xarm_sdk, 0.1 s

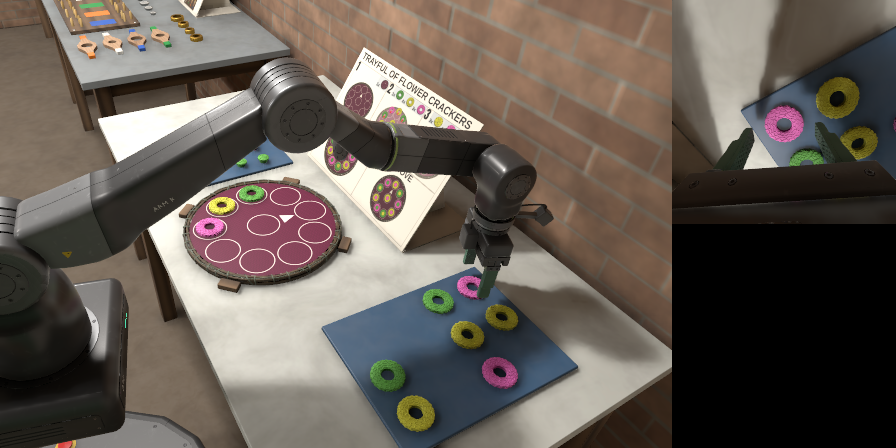R 802 2 48, 0 0 -100, -17 -99 0, 78. Base. Camera 331 -606 739, 23 74 -63, 96 -26 4
arm.set_servo_cartesian([802.5, 1.8, 47.5, 179.9, -0.1, -9.7])
arm.set_gripper_position(602)
base.move(0.0, 0.0, 0.0)

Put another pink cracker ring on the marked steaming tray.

arm.set_servo_cartesian([802.9, 1.1, 29.6, 179.9, 0.0, -9.7])
base.move(0.0, 0.1, 0.0)
